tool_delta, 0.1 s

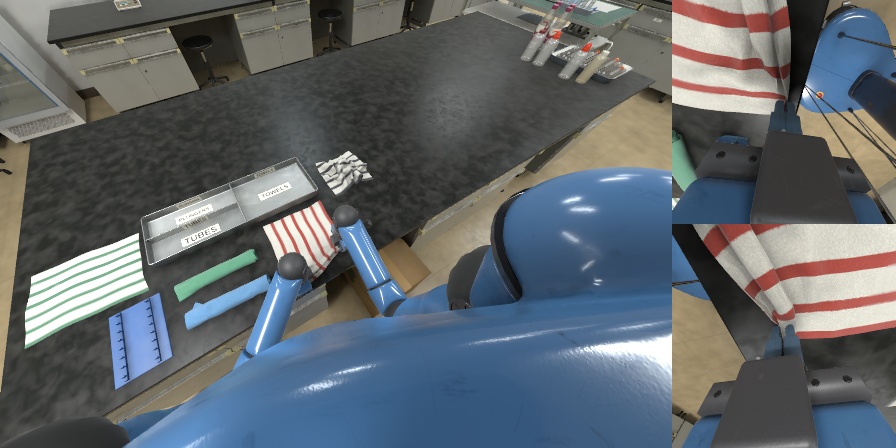R 24 790 373, -2 100 4, -51 -4 86, 7. L -119 786 218, -3 100 4, 51 5 -86, 3. Base. Head -21 59. Camera 1590, 0 86 51, 100 0 0

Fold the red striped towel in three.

R500496499501501499517 L500500500500500500502 B500500500
